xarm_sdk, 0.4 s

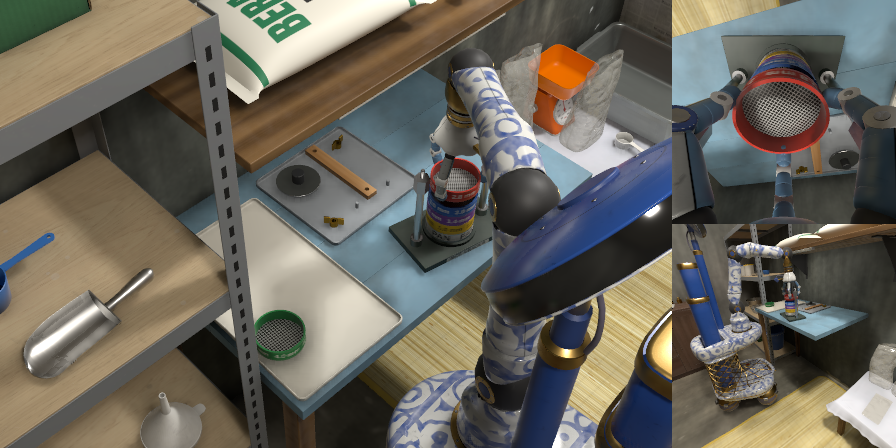R 372 -248 914, 4 -2 -100, 72 69 1, 85, tips 0 -54 147, 43 24 146, -41 23 147. Base. Camera -276 771 2091, 46 -49 -74, -74 -68 0
arm.set_servo_cartesian([371.8, -247.8, 914.4, 179.2, 2.4, 133.8])
arm.set_gripper_position(506)
arm.move_thumb(0.0, -54.3, 146.7)
arm.move_index(42.7, 24.0, 146.5)
arm.move_middle(-41.3, 23.4, 146.5)
base.move(0.0, 0.0, 0.0)

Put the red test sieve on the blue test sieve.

arm.set_servo_cartesian([372.4, -247.4, 911.7, 179.2, 2.4, 133.8])
arm.set_gripper_position(419)
arm.move_thumb(0.0, -35.7, 144.9)
arm.move_index(18.4, 9.5, 140.5)
arm.move_middle(-17.6, 10.3, 140.9)
base.move(0.1, 0.1, 0.0)
